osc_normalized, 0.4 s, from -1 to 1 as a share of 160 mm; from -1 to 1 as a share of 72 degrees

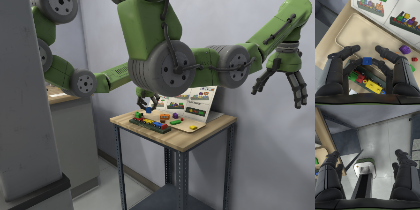R 592 -288 205, 14 9 -99, -19 -97 -12, 126, tips 18 -74 147, 18 74 147, -18 74 147, -18 -74 147. L 542 299 73, 42 26 -87, 52 -85 0, 34, tips 18 25 147, 18 -25 147, -18 -17 145, -18 17 145. Base. Camera -179 -492 389, 67 68 -28, 70 -71 -4

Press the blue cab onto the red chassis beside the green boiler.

[0.000, 0.000, 0.000, 0.000, 0.000, 0.000, -1.00, 0.000, 0.000, 0.000, 0.000, 0.000, 0.000, 0.000, 0.000, 0.000, 0.000, 0.000, 0.000, -0.223, -0.027, 0.075, -0.004, -0.007, 0.389, 0.47, 0.000, 0.000, 0.000, 0.000, 0.000, 0.000, 0.000, 0.000, 0.000, 0.000, 0.000, 0.000, 0.000, 0.000, 0.000]
